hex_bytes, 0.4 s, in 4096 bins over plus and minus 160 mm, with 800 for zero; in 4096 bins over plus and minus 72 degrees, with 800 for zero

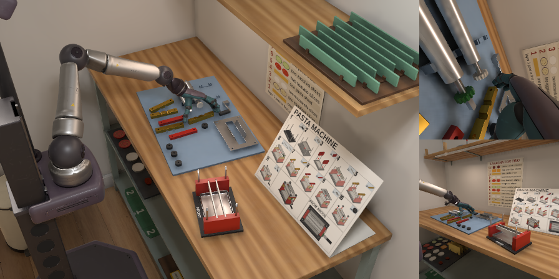R -50 1264 1621, 24 87 -42, 87 0 49, 96, tips 14 -26 115, 21 117 117, 4 119 118, -12 119 114, -28 116 94. Base. Camera 1290, -1 65 76, 100 1 0

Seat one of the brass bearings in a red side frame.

80580980780080080000080680F7FF7FF81A7F18017FE808800800800800800800800800800
